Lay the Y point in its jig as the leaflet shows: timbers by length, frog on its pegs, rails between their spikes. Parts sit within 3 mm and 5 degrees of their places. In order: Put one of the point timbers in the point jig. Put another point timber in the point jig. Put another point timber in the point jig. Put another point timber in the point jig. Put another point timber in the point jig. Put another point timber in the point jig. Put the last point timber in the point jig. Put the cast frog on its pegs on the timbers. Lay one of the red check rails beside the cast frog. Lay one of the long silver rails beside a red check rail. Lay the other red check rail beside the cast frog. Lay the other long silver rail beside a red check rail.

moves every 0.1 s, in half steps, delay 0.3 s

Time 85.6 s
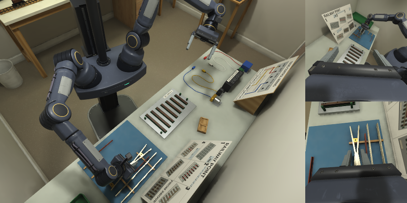C557 R493745315544577547574500432028e415665335 L568656424464552423407480530110e518595484

hold
hold
R500498502500500500472
hold
hold
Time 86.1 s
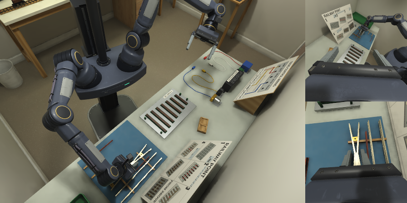C557 R494749315544577547574500432028e417669335 L568656424464552423407480530110e518595484

hold
hold
hold
hold
hold
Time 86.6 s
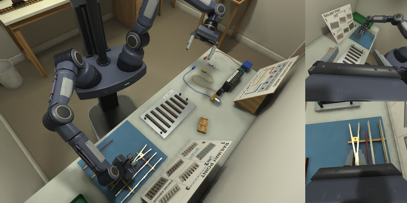C557 R494749315544577547574500432013e417669335 L568656424464552423407480530110e518595484

R498488502
R498478502
R498468500
R498466502
R498476500
hold
R500498502
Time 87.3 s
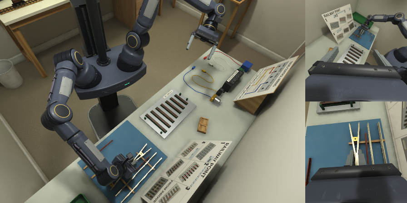C557 R494746315544577547573500432012e416666335 L568656424464552423407480530110e518595484

hold
R498496502
R500488502
R503480508
R518470533e498478502
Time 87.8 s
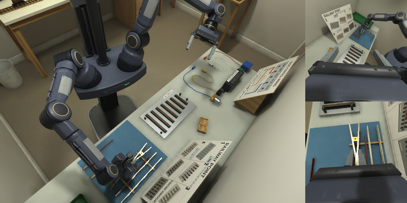C557 R494743315544577547574500432012e416664335 L568656424464552423407480530110e518595484

R535468559e499470504
R548476581
R555490592
R558496596
R558498596
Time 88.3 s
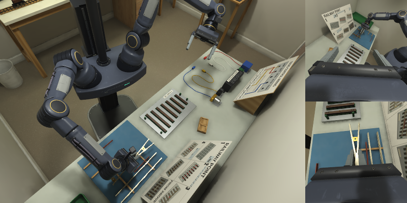C557 R498738322544577547573500432012e415659336 L568656424464552423407480530110e518595484

R558498596
R560498598
R557496594e546492516
R558496596
R558498598500502500500
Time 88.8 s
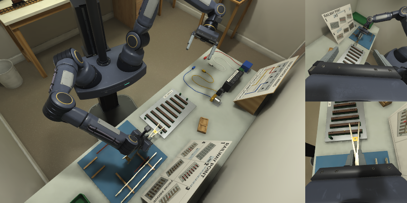C557 R514737347544577547574500432012e424652339 L568656424464552423407479530110e518595484

R558498598
R557498594
R558498596
R559500594
R557506594e565508543
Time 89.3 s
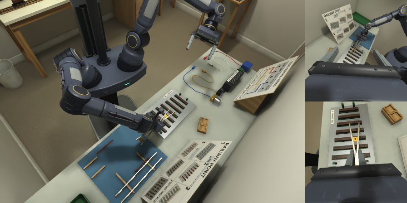C557 R530737372544577547573500432012e439649346 L568656424464552423407479530110e518595484

R552522585
R543536574
R526534548
R510520519
R500508502
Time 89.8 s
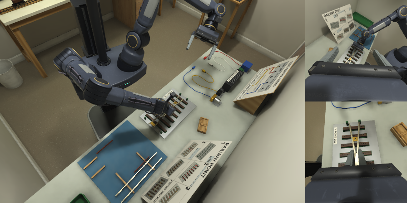C557 R546739397544577547573500432012e457650357 L568656424464552423407480530110e518595484

R498502500
hold
hold
hold
hold
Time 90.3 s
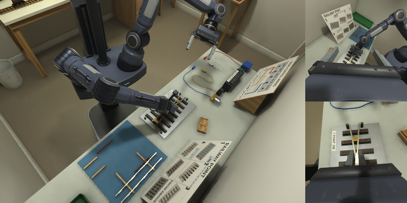C557 R551745404544577547573500432012e463654361 L568656424464552423407480530110e518595484

R496496499
hold
hold
R496498499
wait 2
R498502500
R498506500
R498510500
R498512500
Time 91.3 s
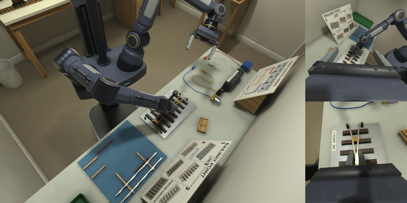C557 R550745404544577547573500432012e462654360 L568656424464552423407479530110e518595484

R496512499
R496508499
hold
R498498500
hold
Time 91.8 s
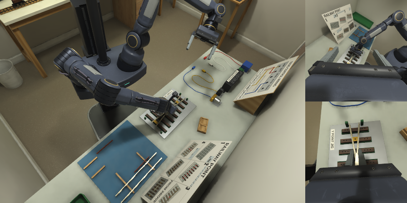C557 R550748404544577547573500432012e463657360 L568656424464552423407479530110e518595484

hold
R498500500500502500512
hold
hold
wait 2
R498498502
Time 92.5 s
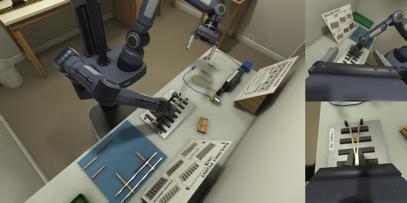C557 R550748403544577547572500431012e463657360 L568656424464552423407480530110e518595484

R498492502
R498482502
R487468492
R468454480
R445456461500500500494
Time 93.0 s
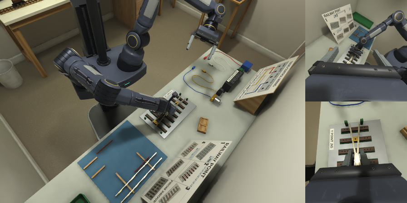C557 R550748403544577547572500431024e463657360 L568656424464552423407479530110e518595484

R422474448
R409492438e418484447
R406498434e414492449
R406498434498498500500e411492454
R403498435e410494460
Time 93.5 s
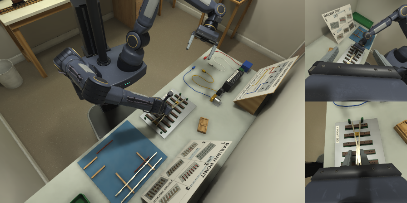C557 R540740396544577546572500431024e452648354 L568656424463552423407479530110e518595484

R403498435e408496466
R405498436500500502500
R406500434
R408500434
R407500436
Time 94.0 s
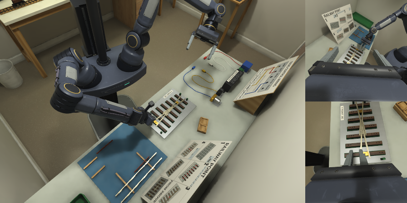C557 R514739378544577546573499431018e428645343 L568656424463552423407479530110e518595484

R406498434e412502495
R405498436e415502499
R405500436e423502504
R406500434500500502500e428502509
R406500434e434500512
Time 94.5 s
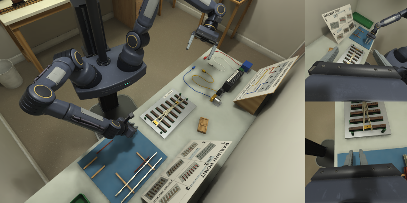C557 R489739360544577546572500431018e404644340 L568656424463552423407479530110e518595484

R407498436e440502513
R409500436498498500500e446504511
R408502434e450508512
R411502438500500502500e458510511
R424502448
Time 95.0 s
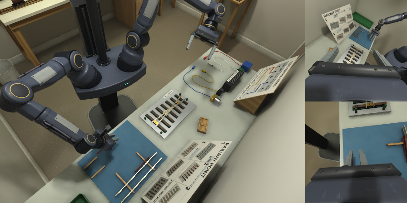C557 R464739342543578546572500431018e384644342 L568656424464552423407480530110e518595484

R450504465
R472504482
R491502495
hold
hold
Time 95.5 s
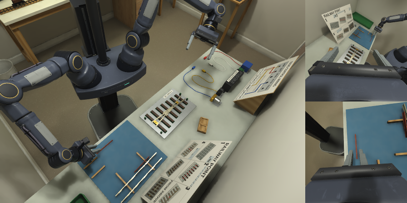C557 R444740328543578545573500431018e374646345 L568656424464552423407480530110e518595484

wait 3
R502498502
hold
hold
R500500502
hold
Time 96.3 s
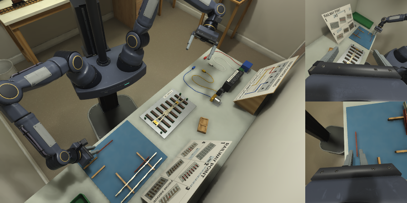C557 R443741327542578545573500431018e374647345 L568656424464552423407480530110e518595484

R501500504
R509508511
R516518518
R525528525
R527530528
R517532522
R507528509
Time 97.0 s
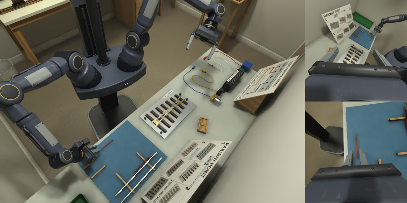C557 R445743329542578545573500431018e375648344 L568656424464552423407480530110e518595484

R502522502
R500514500
R498506502
hold
R498498502498502500482
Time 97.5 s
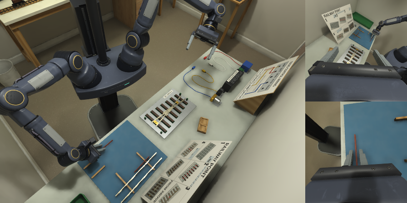C557 R449751333542578545573500431018e378652341 L568656424464552423407480530110e518595484

hold
R500498502500500500500
hold
hold
hold
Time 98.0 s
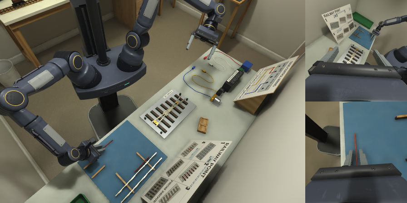C557 R449751333543579544572500431013e377652341 L568656424464552423407480530110e518595484

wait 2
R500490502
R505478507
R524458521e503474506
R544444538500502500500
R562446552
